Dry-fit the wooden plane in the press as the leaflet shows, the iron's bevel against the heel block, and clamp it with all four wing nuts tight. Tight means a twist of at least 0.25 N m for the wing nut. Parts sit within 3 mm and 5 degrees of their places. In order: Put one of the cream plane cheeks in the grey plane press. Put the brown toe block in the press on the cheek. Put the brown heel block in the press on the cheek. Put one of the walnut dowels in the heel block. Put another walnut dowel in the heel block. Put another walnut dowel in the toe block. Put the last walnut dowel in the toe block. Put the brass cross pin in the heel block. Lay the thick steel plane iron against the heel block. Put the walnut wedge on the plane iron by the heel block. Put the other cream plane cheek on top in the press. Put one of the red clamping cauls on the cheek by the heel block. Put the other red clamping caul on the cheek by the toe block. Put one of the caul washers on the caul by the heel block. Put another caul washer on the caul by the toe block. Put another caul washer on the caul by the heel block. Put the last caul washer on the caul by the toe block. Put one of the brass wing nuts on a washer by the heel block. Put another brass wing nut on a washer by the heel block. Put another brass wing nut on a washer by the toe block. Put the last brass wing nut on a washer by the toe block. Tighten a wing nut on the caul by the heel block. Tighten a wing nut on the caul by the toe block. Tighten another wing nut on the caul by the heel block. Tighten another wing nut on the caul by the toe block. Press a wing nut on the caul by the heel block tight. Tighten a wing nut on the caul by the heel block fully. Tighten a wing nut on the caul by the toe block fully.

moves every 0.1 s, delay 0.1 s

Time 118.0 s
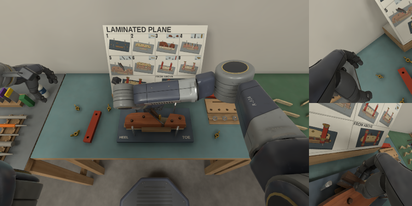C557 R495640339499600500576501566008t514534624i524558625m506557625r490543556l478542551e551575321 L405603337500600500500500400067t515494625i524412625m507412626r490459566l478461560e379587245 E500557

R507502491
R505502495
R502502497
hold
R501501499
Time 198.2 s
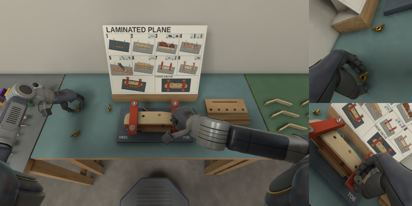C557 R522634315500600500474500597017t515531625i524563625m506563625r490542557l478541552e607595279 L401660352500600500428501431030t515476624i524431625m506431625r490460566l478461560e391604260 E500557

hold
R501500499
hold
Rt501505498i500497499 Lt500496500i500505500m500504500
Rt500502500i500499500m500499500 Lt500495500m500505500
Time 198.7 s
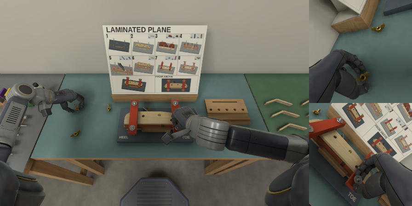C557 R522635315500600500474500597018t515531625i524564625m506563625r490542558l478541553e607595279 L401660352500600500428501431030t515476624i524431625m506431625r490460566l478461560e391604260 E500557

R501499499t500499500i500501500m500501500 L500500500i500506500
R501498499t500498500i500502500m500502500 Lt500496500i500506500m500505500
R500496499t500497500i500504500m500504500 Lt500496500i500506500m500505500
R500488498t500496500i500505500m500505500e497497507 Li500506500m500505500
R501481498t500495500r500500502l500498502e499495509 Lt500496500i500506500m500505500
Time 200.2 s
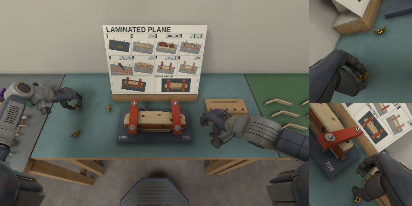C557 R555642316501600500462500592031t515524625i524570625m506569625r490540566l479539559e625568248 L402656352500600500429500430010t514467624i524443626m506442625r490460562l479461556e390603260 E500557

R535519500500497500500 L534480495500490500500
R526517500501497500500 L541478494500488500500t502487496i498509497r500499497l500499498e503506489
R514515500 L546478494500486500500t503485496i498510497m500505498r500499497l500499498e504506493
R505514499500499500500 L547477494500485500500t503483494i498511496m500506497l500499498
R500508499 L547477494500485500500i497511496r500499498l500499498
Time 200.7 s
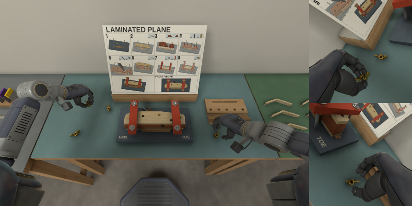C557 R569652316500600501457500590031t515524625i524570625m506569625r490540566l478539559e626557245 L423645350500600500446500416009t514467624i525443626m506442625r490459558l479459553e391606254 E500557

L547478493500485499500
L547478493500485499500m499507497r500499499l500499499
L548478494499485500500
L548479494500485500500e514505533
L547480494500485500500e516502538
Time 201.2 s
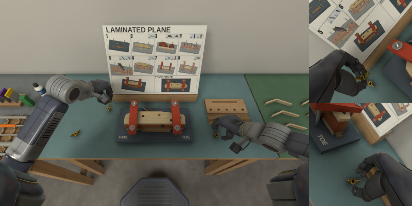C557 R569653316500600500457500590031t515524625i524570625m506569625r490540566l478539559e626558246 L449633347500600500472500404009t514467624i524443626m505443625r490458556l478458551e398611261 E500557

L545481494500485499500e520500542
R499500499 L543482494500486499500e523497543
L536486495500489500500e522495539
L528492496500491500500i497512495m500506498r499499500
L516502497
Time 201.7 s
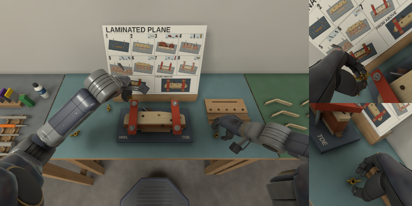C557 R569653316500600500457500590031t515524625i524570625m506569625r490540566l478539559e626558246 L472624344500600500496500400009t514467624i524443626m505443625r490458556l478458551e408610283 E500557

L506509498500498500500
R499499499 L501507498
hold
L499500499
hold
hold
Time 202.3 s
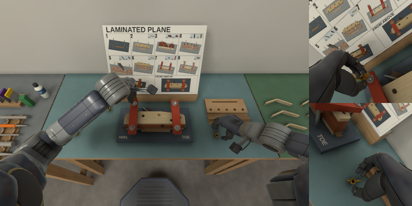C557 R569653316500600500457500590031t515524625i524570625m506569625r490540566l478539559e626558246 L475627344500600500500500400009t514467624i523444626m505443625r490457556l478458551e412611285 E500557

hold
R499499499 L498499499
R498499499
L498500499
hold
hold
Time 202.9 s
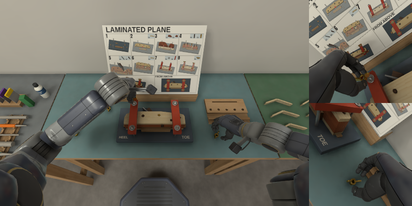C557 R569653316500600500457500590031t515524625i524570625m506569625r490540566l478539559e626558246 L475627344500600500500500400009t514467624i523444626m505443625r490457556l478458551e412611285 E500557

hold
R499506499 L503504500
R499512499 L505509500
R500514499 L503509500t504484495i498513495
R500513499 L500507500
R500508499 L499505500
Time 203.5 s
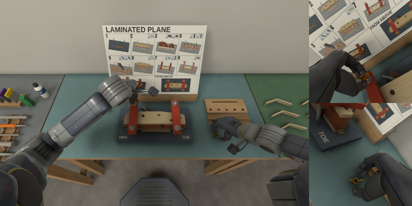C557 R569658316500600500457500590031t515524625i524570625m506569625r490540566l478539559e625563245 L476630344500600500499500400009t514467624i524444626m505443625r490457556l478458551e413612284 E500557

L498504500
R499500499500501500500 L498503500
L499503499
hold
hold
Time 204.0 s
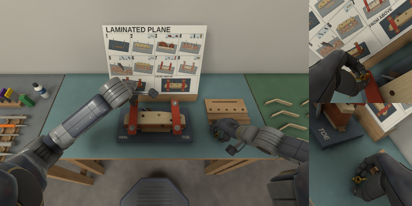C557 R569660316500600500457500590031t515524625i524570625m506569625r490540566l478539559e625565245 L476632344500600500500500400008t514468624i525445626m505443625r490457556l478458551e413613282 E500557

Rt500506500i500495500m500496500 Lt503487496i497509496m500504498
R499500499m500495500 Lt501496499i499503499m500501499
Rt500506500i500495500m500495500 L499499499t500501500i500499500m500499500
R500500499t500506500i500494500m500495500 L499498499t500502500i500498500m500498500
Rt500506500i500495500m500495500 L498494499500501500500t500503500i500497500m500497500
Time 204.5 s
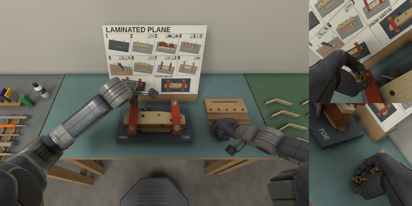C557 R569660316500600500457500590020t515529625i524565626m506564625r490540566l478539559e625566245 L476632344500600500500500400011t514469624i525443626m505442625r490457556l478458551e413613282 E500557

Rt499506500i500494500m500495500 L495490499500504500500t500504500i500496500m500496500
Rt499506500i500494500m500495500 L490493501500508500500t501508500i501487499m500490500r500501502l500502504e487494496
Rt499503499i500498500m500499500 L484498502500513500500t501505500i500489499r500502506l500501503e481495489
Rt500509497i499497498m500497498r500501499 L481502503500516500500t501502500i499492500m501493500r500501504l501502506e479496483
Rt501516494i498494497m499494496r500500497l501500497 L480503503500518500500i499498500r500501503l501500503
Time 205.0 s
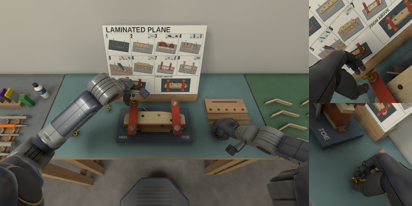C557 R569660316500600500457500590012t515533626i525559626m507560626r490540566l478539559e625565245 L471630345500600500484500401030t514476624i525431625m505432625r490459560l478460554e408611281 E500557

Rt502520493i498492497m499491496 L479504504500518500500r500500502l500500503
R499498499i498491497r500500497 L479505503500518499500i500501500l500500502
R499490499t502517494r500500497l501501498 L479506503500518499500r500500502
R498480499r500500497l501501498 L479507503500518500500r500500502
R494471499500501500500r500500497l500500498 L479507503500518500500r500500502l501500501e484488492
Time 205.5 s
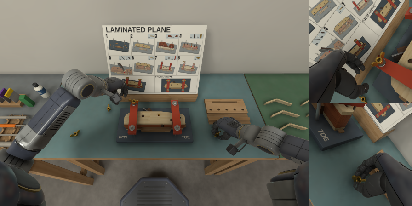C557 R569657316500600500457500590009t516535624i524560626m506559625r490540562l479540556e625564245 L460633348500600500452500413030t515476624i524431625m506430625r490459563l478460558e398608271 E500557

R489465499500502500500r500500497l500500498 L479508503500518500500r500500502
R479463499500504500500 L478510503501518500500
R470464498500506500500t500516494i498490496r500501497l500501498 L479511503501518500500l500501501
R462467498500508500500e499524511 L479513503500518500500r500501501
R458472499500509500500 L479515503500518500500
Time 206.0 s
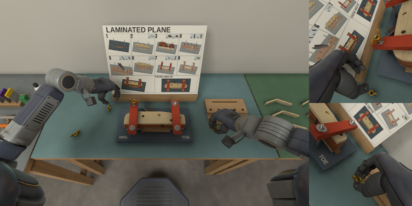C557 R558639316500600500464500593009t516535624i524559625m506559625r491540558l479540553e626560244 L449639350500600500425500434030t515476624i524431625m506430625r490459565l479461559e392603268 E500557

R455477499500509500500i498491497r499501499l500501499 L481520503500517500500r500500501
R453481499500509500500 L484524503500515500500
R452484499500510499500 L490526502500510500500
R451487498500511499500r500502499e454545577 L496524500e504504501
R451490497500511500500e442538572 L499514498
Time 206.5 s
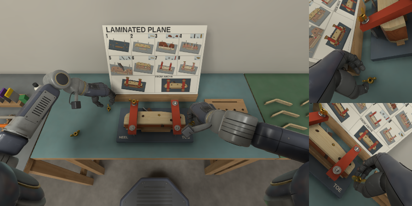C557 R533627316500600500482500598009t516535624i524560625m506559625r490541557l478542551e617584269 L441651352500600500411500455030t515476624i524431625m506430625r490460566l478461560e392602270 E500557

R452491497500510499500e433532563 L499504498
R452493497500510499500e427525553
R450495497500510499500e424517543
R449496497500510500500e428494544
R449497496500510500500e434462550
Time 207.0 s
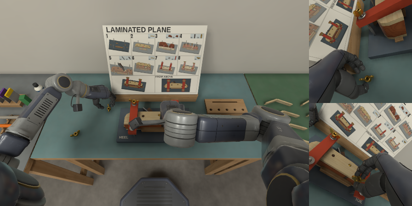C557 R506623315500600500502500600009t516535624i524560625m506559625r490543556l478542551e580600301 L441653351500600500411500455030t515476624i524431625m506430625r490460566l478461560e393603269 E500557

R451497497501510500500e437451543
R453498498501510500500e440460526
R460501497500508501500e451471513
R469503497500506501500e464476507
R483507498500504501500e479482504
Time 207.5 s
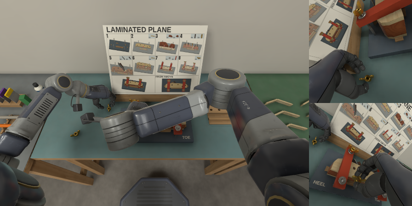C557 R481623314501600500520499598009t516535624i524560625m506559625r490543556l478542551e547580319 L441653351500600500411500455030t515476624i524431625m506430625r490460566l478461560e393603269 E500557

R494510499e492487503
R500508499e499493502
R501503499
hold
Rt499516495
hold
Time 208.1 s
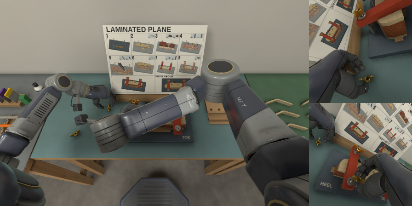C557 R477627314500600500523500597009t516535624i524560625m506559625r490543556l478542551e541574320 L441653351500600500411500455030t515476624i524431625m506430625r490460566l478461560e393603269 E500557

hold
R502499499 L502499499
R503499499 L503498500
hold
L501499499
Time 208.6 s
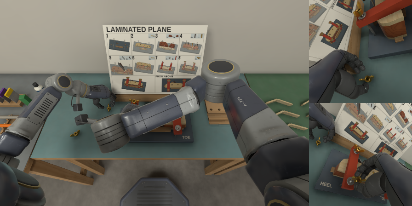C557 R478626314500600500522500597009t514535625i524559625m506559625r490543556l478542551e541574321 L441653351500600500411500455030t515476624i524431625m506430625r490460566l478461560e393603269 E500557

R501500499
hold
R499502499 L501502499500501500500
R497506500e496497500 L501508499
R496509501e496494501 L501513500
R498508500e497494501 L501515500
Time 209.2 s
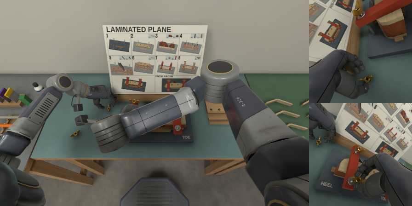C557 R477628314500600500522500597009t514535625i524559625m506559625r490543556l478542551e541574321 L441655352500600500410500456030t515476624i524431625m506430625r490460566l478461560e393603270 E500557

R500506499e499495501 L501512499
R502504500 L501505499
R503503500
R502503499
R501503499t501517494m500492496
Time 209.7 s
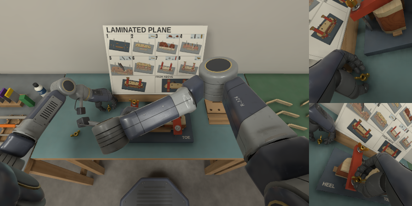C557 R477632315500600500522500597009t514535625i524559625m506559625r490543556l478542551e540573321 L441660352500600500410500456030t515476624i524431625m506430625r490460566l478461560e395605269 E500557

hold
hold
R501500499t501510497i499495498m500496498 L501500499t500495500i500505500m500505500
R501499499t500501500i500499500m500499500 L501501499
Rt500499500i500501500m500501500 Li500505500
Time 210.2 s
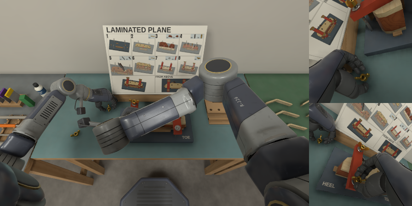C557 R477633315500600500522500597010t515534625i524559625m506559625r490543556l478542551e540573321 L441660352500600500410500456025t515474624i524433625m506433625r490460566l478461560e395605270 E500557

R501497499t500497500i500503500m500503500 Lt500496500i500505500m500505500
R501490499t500497500i500504500m500504500e499487503 Lt500496500i500505500m500505500
R504484499t500493500i500507500m500507500r500499502l500499501e499476505 Lt500496500i500505500m500505500
R513485501t500493499i500507500m500507500r500498504e509474506 Lt500496500i500505500m500505500
R524488503500499500500r500499503l500498505e521475506 Lt500495500i500505500m500505500
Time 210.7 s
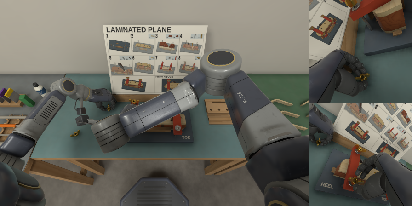C557 R478628315500600501522500597022t514528625i524565625m506565625r490542557l478541552e540567322 L441660352500600500410500456013t515469624i524440626m506440625r490460566l478461560e395605269 E500557

R536489506500498500500r500499506l500499504e536480505 Lt500498500i499501500m500501500
R545488507500497500500r500499505e548484502 Lt501492497i499503498m500502498r500500499l501500499
R549488508500497500500r500500504l501500502e556483498 Lt502485495i498506497m499505497r500500497l501500497
R549488508500498500500r500500502e559484493 L501498499t502482493i498508496m499507496
R549488507500498500500r500500502l500500502e560484486 L500489499t502484495i498509497r500500497e500499502
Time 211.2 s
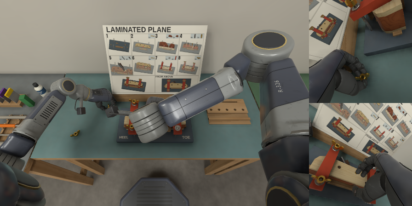C557 R499622319499600501518499598029t514525624i524569625m506569625r490541564l478540557e561557323 L441660352500600500410500456010t515466624i524441625m506441625r490460565l479461558e395605269 E500557

R549488507500497499500l500500502e562483479 L500478499m500508497r500500497l501499497e494493503
R549488507500497499500 L503467499t501485495e490487505
R549489507500497500500r500500501e564489461 L507460498r500500497e490486506
R549489508500498500500l501500501e563490452 L513455497500498500500r500500497l500500498e491486509
R550489508500498500500e557485444 L521453497500496500500e493485512
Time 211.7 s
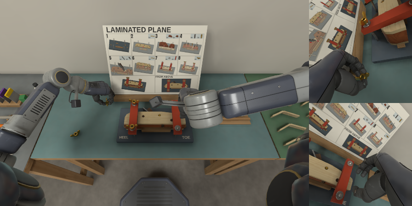C557 R526615323500600500513500599029t514525624i524569625m506569625r490540566l478540559e595548309 L443645351500600500410500455009t515466624i524441625m506442625r490460561l479460554e391601270 E500557

R550489508500497500500e550482436 L531457496500495500500r500499497l500500498e497486516
R550490508500497500500e541483432 L538463495500494500500e500488520
R549490508500498500500e532486431 L543470495500493500500
R549490508500498500500e522486433 L547476495500493500500r500499499l500499499
R549490508500498500500e515497438 L550483495500492500500
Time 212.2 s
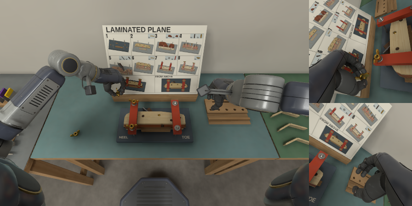C557 R553610329500600500508500600029t514525624i524569625m506569625r490541566l479540559e620539274 L462624350499600500416500446009t515466624i524441625m506442625r490459557l479460552e390594280 E500557

R550490508500498500500e510505443 L551488494500491499500
R549490508501497500500 L552492494500491499500r499499499l500499499
R549491507501497500500 L552495494500491500500
R548492507500497499500 L552498494500491500500
R545493507500497499500e498498478 L552501494501491499500
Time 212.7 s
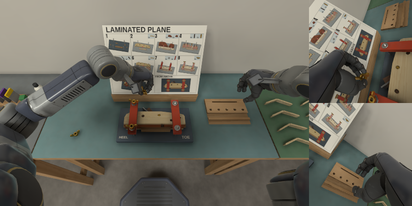C557 R580605333500600500503500600029t514525624i524569625m506569625r490541566l479540559e624538245 L491619347499600500426499433009t515466624i524441625m506442625r490458556l478458551e401591297 E500557

R535495506e499501487 L551504494501492499500
R524497503500499500500e500504493 L549506494500492500500
R512499501500499500500e500502498 L542507494500493500500
Re500501501 L532508495501494499500
L517511497
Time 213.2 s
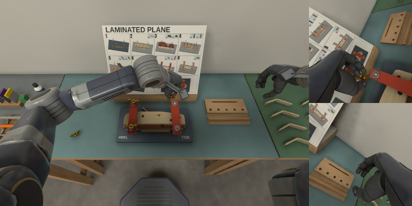C557 R594603336499600500500500600029t514525624i524569625m506569625r490541566l479540559e623539237 L517622344500600500436500423009t515466624i524441625m506442625r490458556l478458551e423591311 E500557

L505513498500499500500
L500508498
L499502499
hold
hold
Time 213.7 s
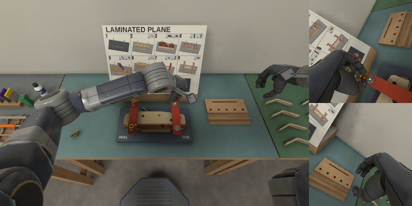C557 R594603336500600500500500600029t514525624i524569625m506569625r490541566l479540559e623539237 L520626344500600500438500421009t515466624i524441625m506442625r490458556l478458551e428593311 E500557

hold
hold
R498499499 L498499499t500485495m500508496r500499499
R497499499 L497500499
R497499499 L497500499
hold
